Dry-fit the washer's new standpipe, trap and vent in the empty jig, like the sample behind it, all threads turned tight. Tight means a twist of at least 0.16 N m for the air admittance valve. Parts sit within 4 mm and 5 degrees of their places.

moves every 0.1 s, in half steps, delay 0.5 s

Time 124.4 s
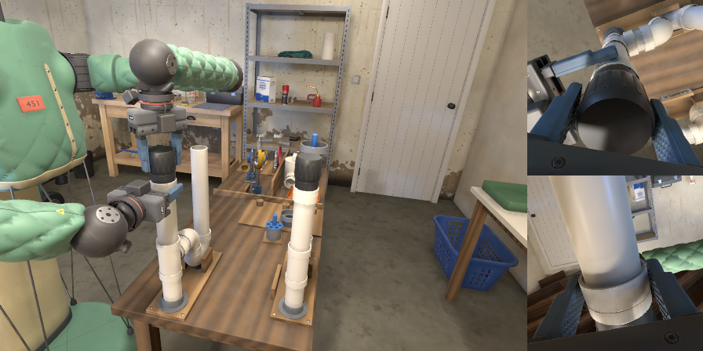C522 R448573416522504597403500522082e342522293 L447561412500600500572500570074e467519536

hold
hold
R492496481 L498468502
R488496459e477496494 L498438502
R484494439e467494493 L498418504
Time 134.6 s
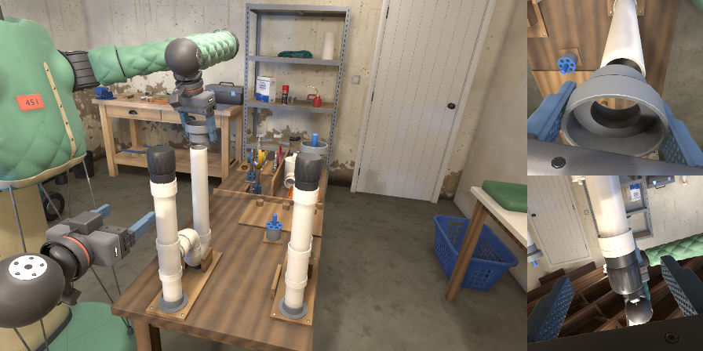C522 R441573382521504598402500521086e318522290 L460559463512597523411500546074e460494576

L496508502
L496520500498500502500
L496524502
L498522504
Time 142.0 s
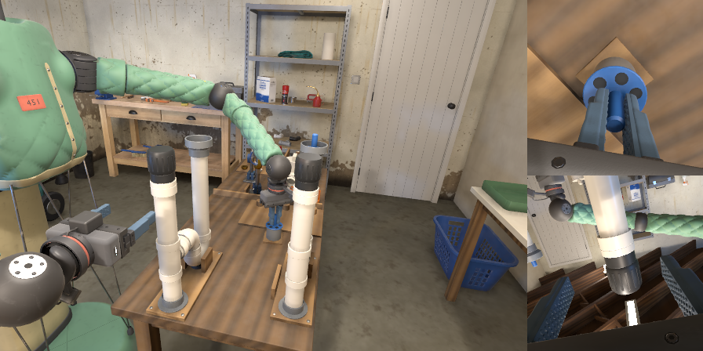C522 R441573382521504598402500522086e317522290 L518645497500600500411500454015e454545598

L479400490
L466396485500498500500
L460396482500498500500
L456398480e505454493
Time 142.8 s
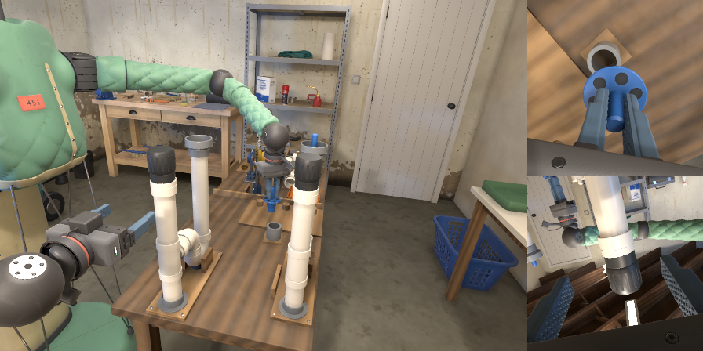C522 R441573382521504598402500521086e317522290 L512612493501600500412500453015e453530604

L456396476500498500500e506456483
L454396476e506456481
L454400476500498502500e506458479
L453400474500498500500e506458477
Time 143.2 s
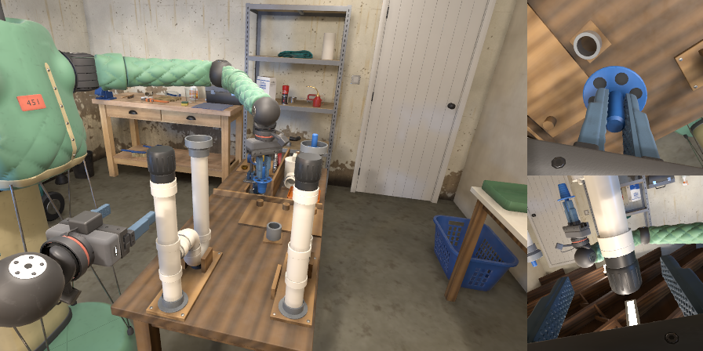C522 R441573382521504598402500521086e317522290 L503591488500600500413500451015e453520604

L451398472500498500500e506454475
L449402473500498500500e507454469
L447408471500496502500e507458469
L441408467e509460463
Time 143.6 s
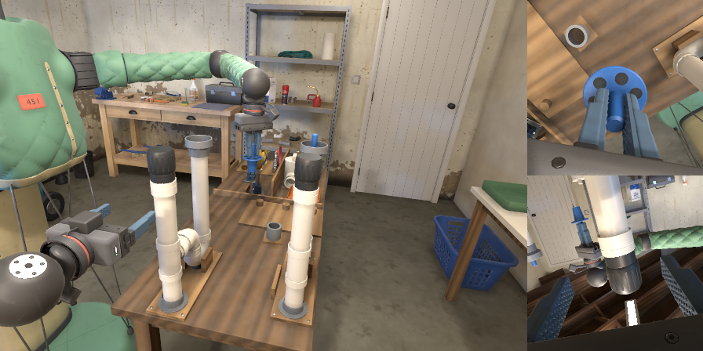C522 R441573382521504598402500521086e318522290 L494571483500600500414500450015e453510603

L436414464500498500500e508460461
L426430459500498500500e510464457
L417444453e512468453
L419474453e514480453
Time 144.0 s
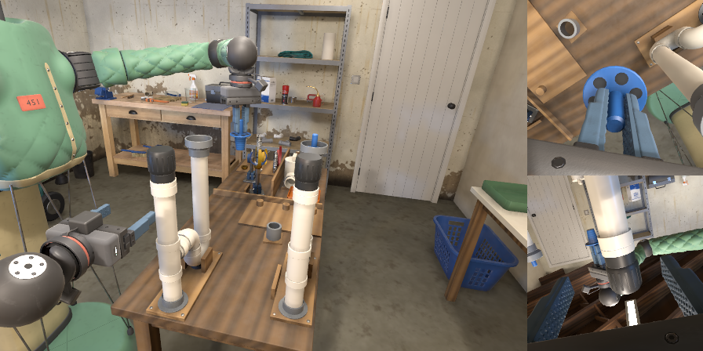C522 R441573382521504598402500521086e318522290 L484550476500600500415500448015e453499600

L430500460498498500500
L454524476
L475532490
L490524499
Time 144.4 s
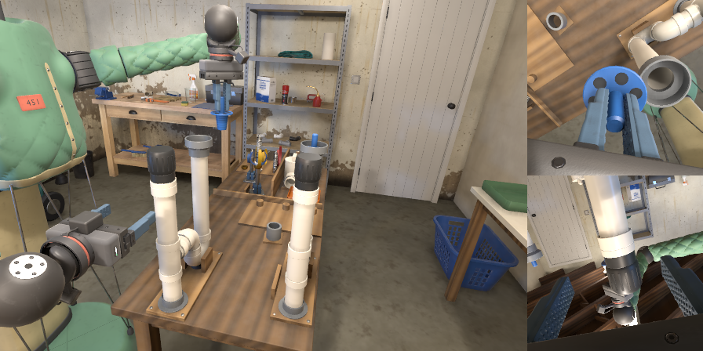C522 R441573382521504598402500521086e318522290 L469536468500600500415500447015e454491593

hold
hold
hold
hold
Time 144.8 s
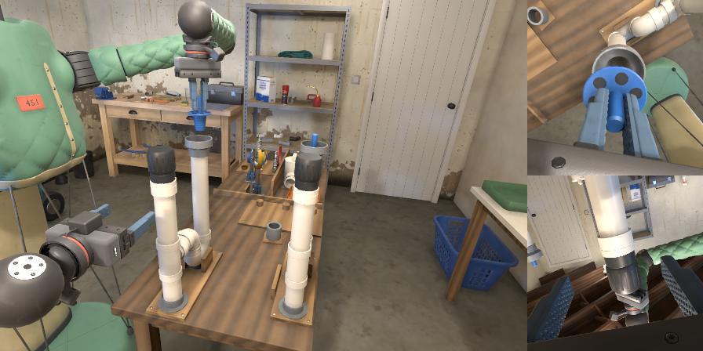C522 R441573381521504598402500521086e318522290 L459539461500600500416500446015e456491588

hold
L498510502502500502500
L498520502
L498526502502500502500
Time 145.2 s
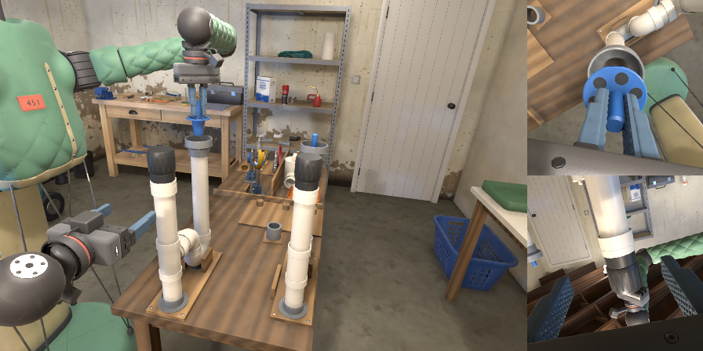C522 R441573382521504598402500521086e318522290 L458541461500600500416500446015e456491588

L498526502
L496530502
L496532504e507516489
L498534504
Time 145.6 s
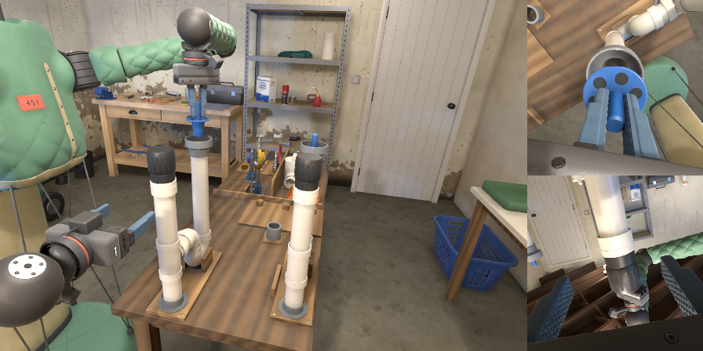C522 R441573382521504598402500522086e318522290 L458543461499600501416500446015e456492587

L498534504
L498536504
L498530502
L498524502
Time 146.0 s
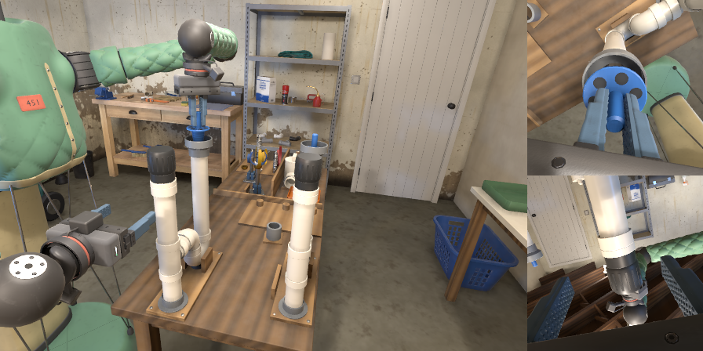C522 R441573382521504598402500521086e318522290 L458550461499600501416500446015e457495587

L496518502
hold
hold
L498502502
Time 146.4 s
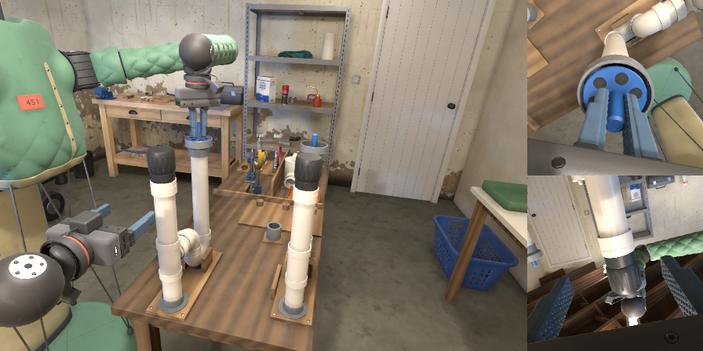C522 R441573382521504598402500522086e318522290 L458557461499600501416500446015e458499587

hold
L498502502502500502513
L498500504
L496498504
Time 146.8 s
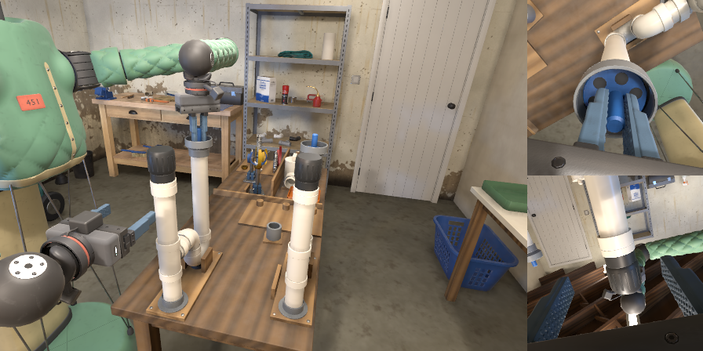C522 R441573382521504598402500521086e318522290 L458559461499600501416500446015e458500587

hold
L496494502
hold
hold
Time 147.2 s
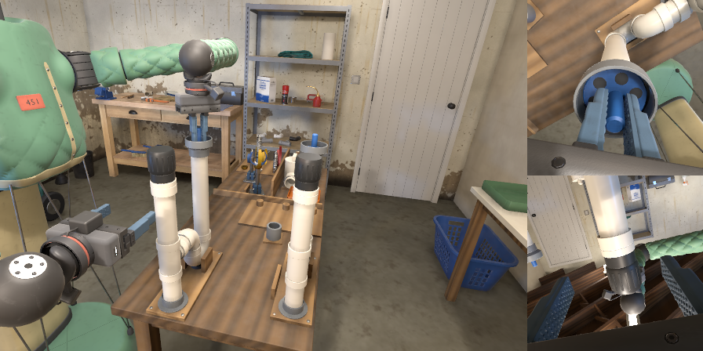C522 R441573382521504598402500521086e318522290 L458560461499600502416500446028e458501587

hold
hold
L498472502
L498444504e497476494
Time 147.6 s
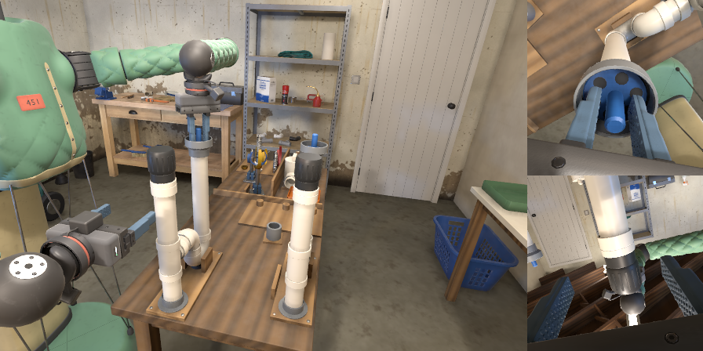C522 R441573382521504598402500521086e318522290 L458559461499600502416500446028e458500586

L497422506e494462497
L489418513498500500540
L473424535500500500540
L455438560500500500540
L443456578500500500540
L441466582500500500533e468490565
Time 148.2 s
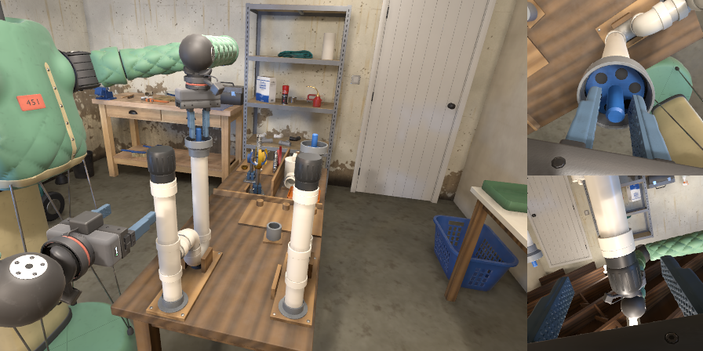C522 R441573382521504598402500521086e318522290 L459552461499600502416500446028e457495587

L450476569e473492553
L460482550
L478490524
L491496509
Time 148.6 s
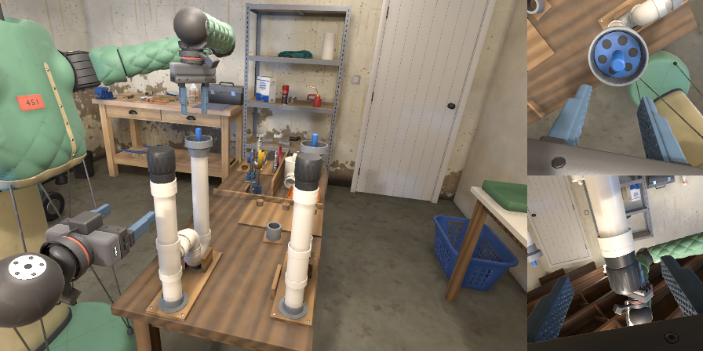C522 R441573382521504598402500521086e318522290 L452538469499600501416500446068e452490597

hold
hold
hold
hold
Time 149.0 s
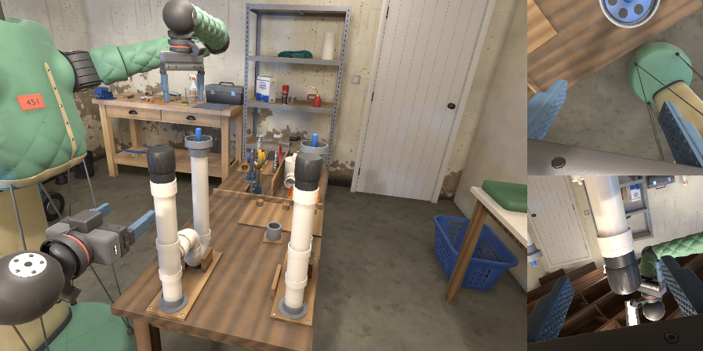C522 R441573382522504598402500522086e318522290 L443534482499600501416500446090e447488607

L497496506
L497496506
hold
hold
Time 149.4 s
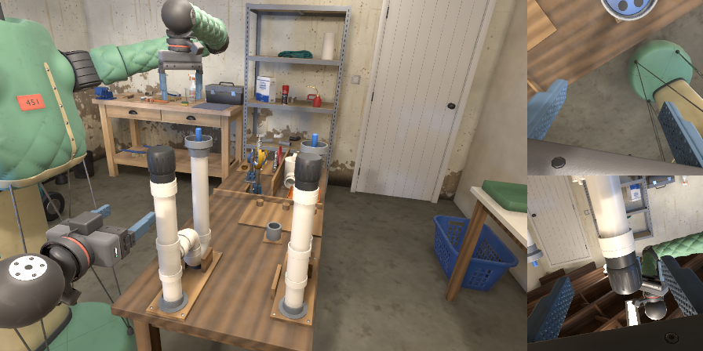C522 R441573381521504598402500521086e318522290 L443534482499600502416500446090e447488607

hold
hold
hold
hold
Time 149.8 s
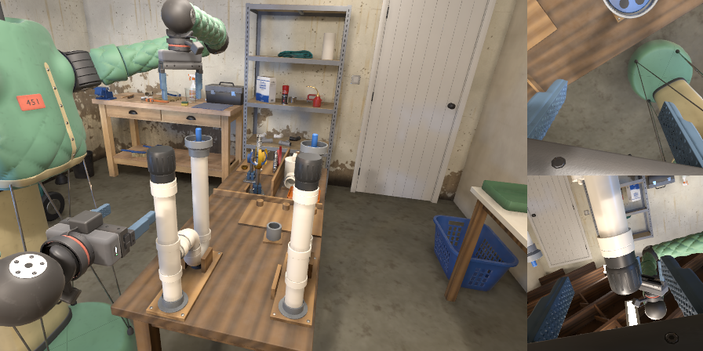C522 R441573382521504598402500521086e318522290 L442534483499600502416500446090e446488608

hold
hold
hold
hold
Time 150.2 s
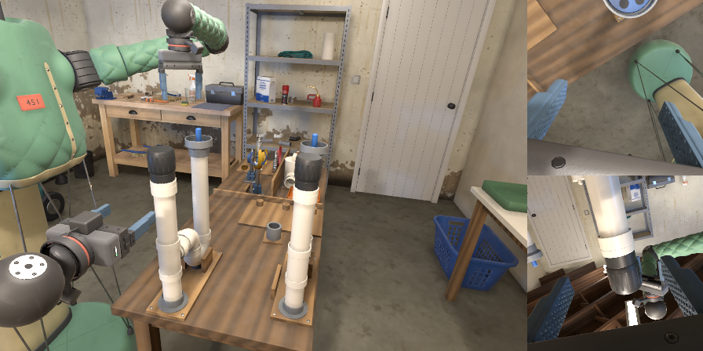C522 R441573382521504598402500521086e318522290 L443534483499600502416500446090e446488608

hold
hold
hold
hold
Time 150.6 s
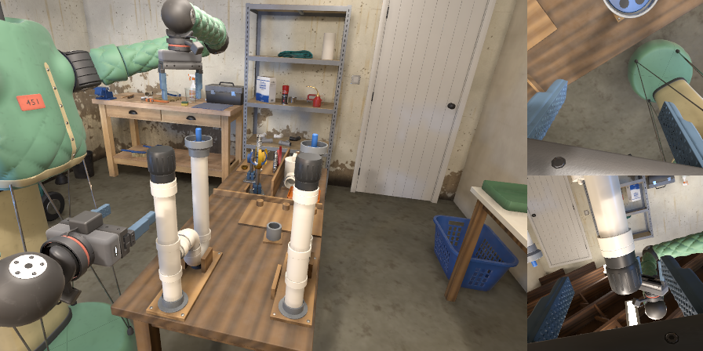C522 R441573382521504598402500521086e318522290 L443534483499600502416500446090e446488608

done
